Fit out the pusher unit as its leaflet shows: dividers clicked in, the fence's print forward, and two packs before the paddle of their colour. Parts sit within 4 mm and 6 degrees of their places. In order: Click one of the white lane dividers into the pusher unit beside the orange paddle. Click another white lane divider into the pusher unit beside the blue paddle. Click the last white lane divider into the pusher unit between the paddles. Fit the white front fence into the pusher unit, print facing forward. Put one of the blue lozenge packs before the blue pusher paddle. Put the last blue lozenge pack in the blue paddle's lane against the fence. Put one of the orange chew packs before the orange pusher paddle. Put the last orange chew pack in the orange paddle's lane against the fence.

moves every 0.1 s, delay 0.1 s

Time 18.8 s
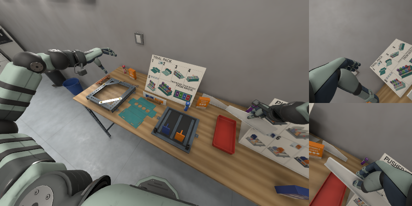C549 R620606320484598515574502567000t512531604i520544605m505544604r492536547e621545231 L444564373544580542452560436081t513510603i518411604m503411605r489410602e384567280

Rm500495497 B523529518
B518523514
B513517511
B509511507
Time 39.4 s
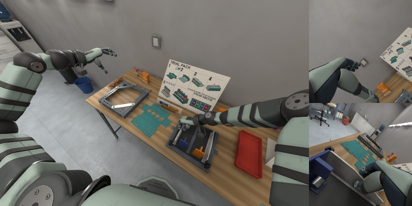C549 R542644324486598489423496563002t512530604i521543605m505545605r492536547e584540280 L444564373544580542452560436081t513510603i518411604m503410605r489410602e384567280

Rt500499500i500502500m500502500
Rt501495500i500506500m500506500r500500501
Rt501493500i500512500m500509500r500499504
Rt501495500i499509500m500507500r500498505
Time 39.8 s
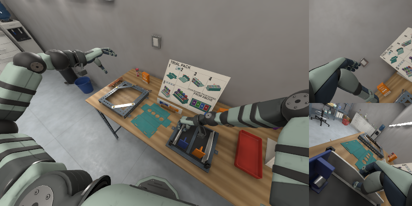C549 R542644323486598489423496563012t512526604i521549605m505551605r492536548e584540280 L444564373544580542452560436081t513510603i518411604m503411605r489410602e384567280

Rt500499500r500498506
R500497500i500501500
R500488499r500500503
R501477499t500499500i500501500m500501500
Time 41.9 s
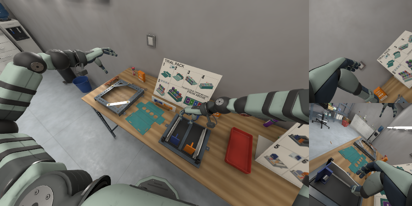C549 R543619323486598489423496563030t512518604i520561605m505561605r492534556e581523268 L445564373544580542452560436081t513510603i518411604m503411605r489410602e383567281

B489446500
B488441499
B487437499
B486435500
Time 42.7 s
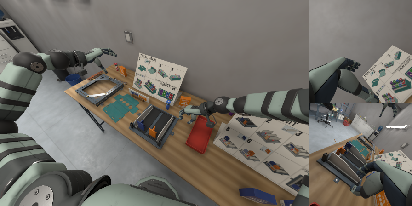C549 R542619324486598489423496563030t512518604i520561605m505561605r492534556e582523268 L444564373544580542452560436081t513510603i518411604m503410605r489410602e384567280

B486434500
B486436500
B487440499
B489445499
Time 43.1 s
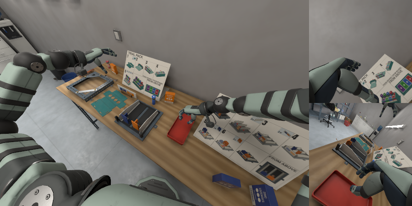C549 R542619324486598489423496563030t512518604i520561605m505561605r492534556e579523269 L444564374544580542452560436081t513510603i518411604m503411605r489410602e381567282

B490451500
B491457500
B492464500
B494471500
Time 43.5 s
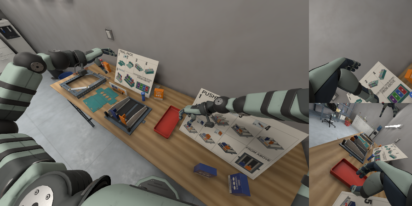C549 R542619324485598489423495563030t512518604i520561605m505561605r492534556e581523268 L444564374543580542452560436081t513510603i518411604m503410605r489410602e383567281

R498499499 B496479500
B497487500
hold
hold
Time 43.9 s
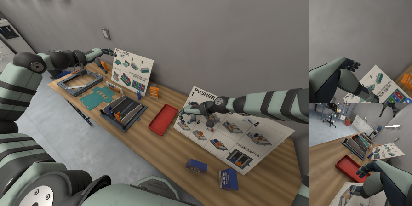C549 R542619324485598489423495563030t512518604i520561605m505561605r492534556e581523268 L444564374543580542452560436081t513510603i518411604m503410605r489410602e383567281

hold
R500487499 B500500500
R503473498
R507459497
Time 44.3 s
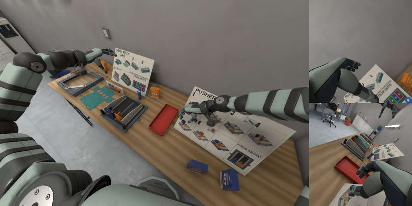C549 R542614323486598489423496563030t512518604i520561605m505561605r492534556e583520264 L444565373544580542452560436081t513510603i518411604m503411605r489410602e385567280

R512448497
R520443498
R529445498
R541452499
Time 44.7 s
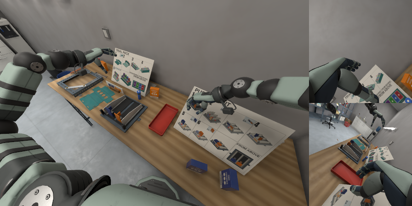C549 R549593323486598490423495563030t512518604i520561605m505561605r492534556e584514255 L444564374544580542452560436081t513510603i518411604m503411605r489410602e384567281

R551460498
R558471497
R562478497500501500500
R564485497500505499500
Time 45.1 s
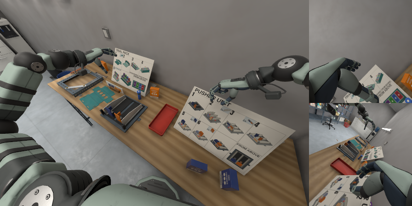C549 R571577323485598489423495564030t512518604i520561605m505561605r492534556e591514245 L444564374544580542452560436081t513510603i518411604m503410605r489410602e384567281

R565490496500511499500
R565495496499517499500
R564500496499521499500
R565505496500524499500
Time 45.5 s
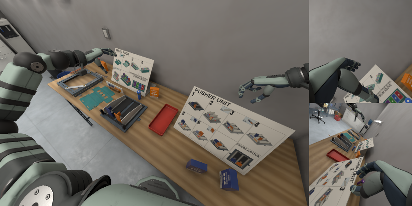C549 R599574322484598492437496577030t512518604i520561605m505561605r492534556e599518241 L444564374544580542452560436081t513510603i518411604m503410605r489410602e384567280

R565508497500527499500
R564512497499529500500
R562516497499530500500
R560521497499530499500
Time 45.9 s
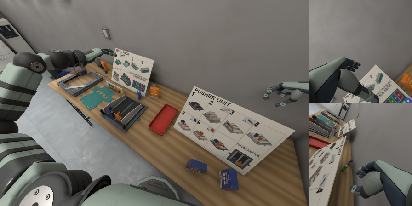C549 R630580321482598498479498598030t512518604i520561605m505561605r492534556e606524238 L444564374544580542452560436081t513510603i518411604m503411605r489410602e384567281

R558526497499530499500
R555532497500530499500
R551538497500529499500
R544545498499527500500
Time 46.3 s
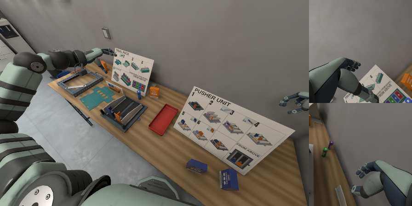C549 R652591320483598504518499598030t512518604i520561605m505561605r492534556e609529240 L444564374544580542452560436081t513510603i518411604m503411605r489410602e384567281

R535552498499525500500
R525557499500522499500
R516557499500517499500
R507547499500510500500
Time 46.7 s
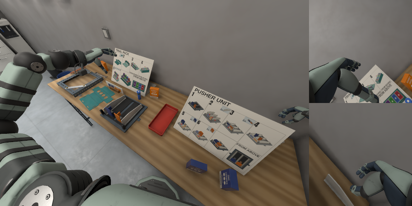C549 R666614319485599508551500586030t512518604i520561605m505561605r492534556e614539245 L444564374544580542452560436081t513510603i518411604m503411605r489410602e384567281

R502534499501504500500
R500522499
R499513499
R499506499500500500500
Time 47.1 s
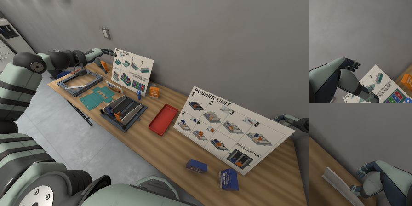C549 R668628319486598510556500583030t512518604i520561605m505561605r492534556e617548248 L444564374544580542452560436081t513510603i518411604m503410605r489410602e384567280

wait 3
R499499499
hold
R498499499
hold
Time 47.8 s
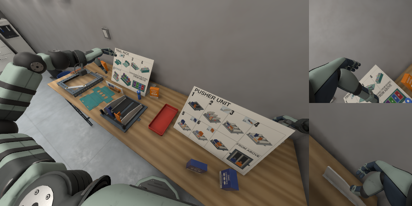C549 R668629319486598510556500583030t512518604i520561605m505561605r492534556e617549248 L444564374544580542452560436081t513510603i518411604m503410605r489410602e384567280

hold
hold
R501508498
R503518497t500501500i500499500
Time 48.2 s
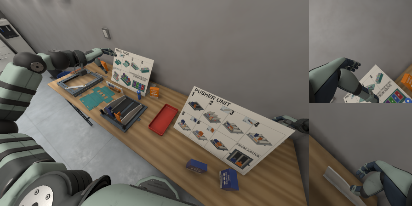C549 R668630319486598510556500583030t512518604i520561605m505561605r492534556e617549249 L444564374544580542452560436081t513510603i518411604m503411605r489410602e384567281

R504525496
R503527497t501506500i500497500m500498500r500500499
R501525498t500502500r500499500
R500522498t500504500i500495500m500496500r500499500
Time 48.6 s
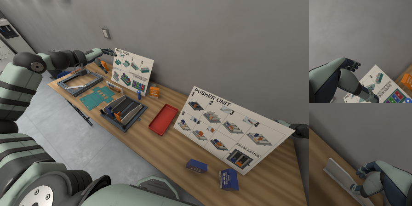C549 R669642318485599509556500583025t513522604i520558605m505560605r492534555e619558250 L444564374544580542452560436081t513510603i518411604m503411605r489410602e384567280

R499516499t500503500i500495500m500496500r500500501
R499511499i500495500r500501500
R499505499t500503500i500495500m500496500
Rt500503500i500495500m500496500
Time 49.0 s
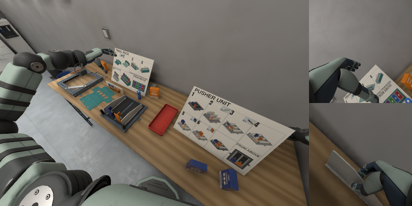C549 R669647318486599509556500583017t513525604i520552605m505555605r492534556e619562252 L444564374544580542452560436081t513510603i518411604m503411605r489410602e384567280

Ri500495500
Rt500503501i500495500m500496501
Rt500503501i500495500m500496501
Rt500504500i500494500m500496500
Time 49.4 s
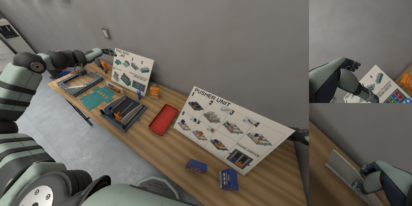C549 R669647318486598510556500583010t513527605i520547606m505551605r492534555e619562252 L444564374544580542452560436081t513510603i518411604m503411605r489410602e384567280

R500499499t500506500m500494500
Rt500506500m500494500
Rt500501500m500495500
Rt500505498i499496498m500499499
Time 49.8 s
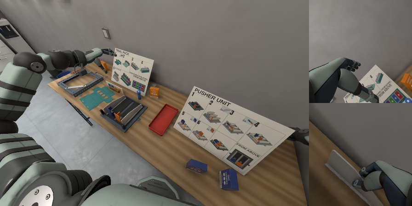C549 R669647318486598510556500583002t513531606i521544606m505545606r492534555e619562252 L444564374544580542452560436081t513510603i518411604m503411605r489410602e384567280

Rt500510497i498493498m500498498r500500499
Rt501515494i498492497m500496497r500500497
R499496499t501515494i497492497
R499481499i497491496m500494497
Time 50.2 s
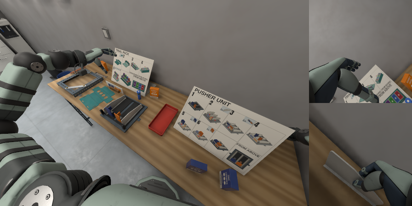C549 R669647318486598510556500583000t513532605i521543606m505545605r492534554e619562252 L444564374544580542452560436081t513510603i518411604m503410605r489410602e384567280

R499464499t502514495r500500498
R497448499500498499500i498492497r500500498
R494440499499495499500
R490435500499492500500t503514495r500500498
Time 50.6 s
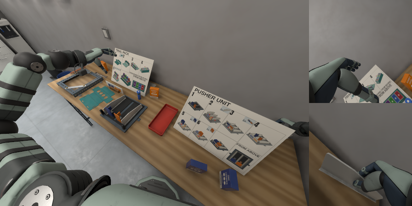C549 R668631318486599509554500584000t512532604i521542606m506545605r492534551e618552249 L444564373544580542452560436081t513510603i518411604m503411605r489410602e384567280

R486436501499491501500
R481439502499490500500
R476440503499489500500r500501498
R470443504499489500500
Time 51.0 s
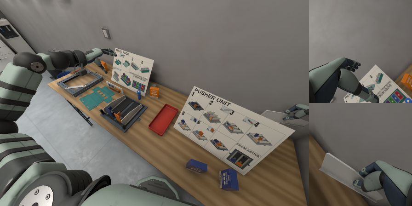C549 R662604319485599506542501591000t512532605i521542606m506545605r492534550e613536244 L444564374544580542452560436081t513510603i518411604m503411605r489410602e384567280

R465445505499488500500
R460449506499487500500
R457453506499486500500t503515495r500501499
R453457506499486500500
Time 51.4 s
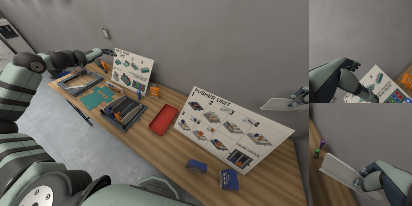C549 R646581322484599502525502597000t512532605i521542606m506545605r492535548e605524241 L444564374544580542452560436081t513510603i518411604m503411605r489410602e384567281

R451460507499486500500
R448464508498485500500
R446467508498485500500
R444470508499484500500
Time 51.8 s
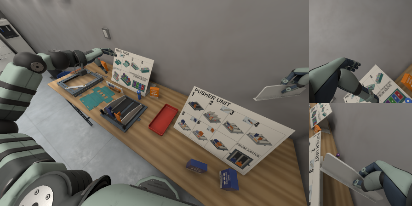C549 R621562326485599496500504600000t513532605i521542606m506545605r492536547e593514240 L444564374544580542452560436081t513510603i518411604m503411605r489410602e384567281

R443473508499484500500
R442476508499485500500t504514495
R440480508499485500500
R439483508499484500500
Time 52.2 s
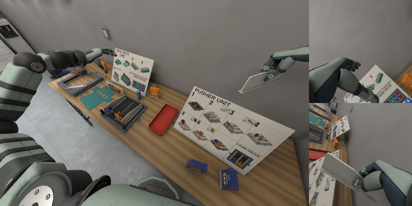C549 R599553330487599492480505598000t513532605i521542606m506545605r492536547e588510240 L444564374544580542452560436081t513510603i518411604m503410605r489410602e384567281

R440487509499484500500
R439491509499485500500
R438496509500485500500
R438501508500485500500
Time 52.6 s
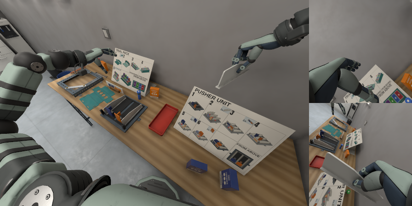C549 R572548334490599488457507590000t513532605i521543606m506545605r492536547e581508245 L444564374544580542452560436081t513510603i518411604m503411605r489410602e384567280

R439506508499486500500
R440513508500486500500
R443522508500486500500
R448531507500487500500e485509524
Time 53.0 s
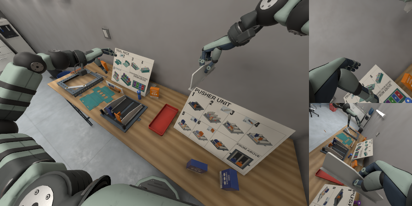C549 R545552339494599485439508579000t513532605i521543606m506545605r492536547e573509253 L444564374544580542452560436081t513510603i518411604m503411605r489410602e384567280

R454539506500488500500
R462548504500489500500
R470553503500489500500
R479558502500490500500
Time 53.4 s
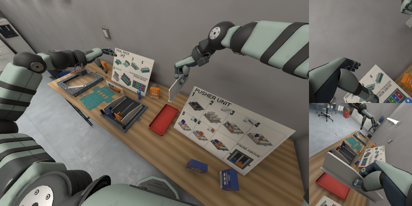C549 R526571342498599484426510566000t513532605i521543606m506545605r492536547e566513263 L444564373544580542452560436081t513510603i518411604m503411605r489410602e384567280

R486559501500491500500
R492557499500493500500t504515495
R496550499501495500500
R498536498
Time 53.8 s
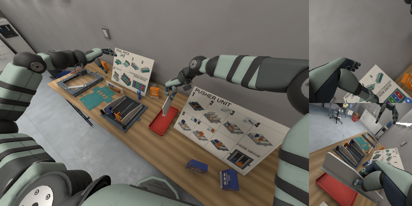C549 R520596343501599483418510557000t513532605i521543606m506545605r492536547e562520272 L444564373544580542452560436081t513510603i518411604m503411605r489410602e384567280

R500523498500499500500
R501514498
R501510499
R501505499
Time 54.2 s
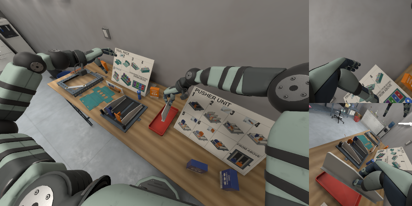C549 R520606343501599483417510555000t513532605i521543606m506545605r492536547e561525277 L444564373544580542452560436081t513510603i518411604m503411605r489410602e384567280

hold
R501499498
hold
hold
B500504500
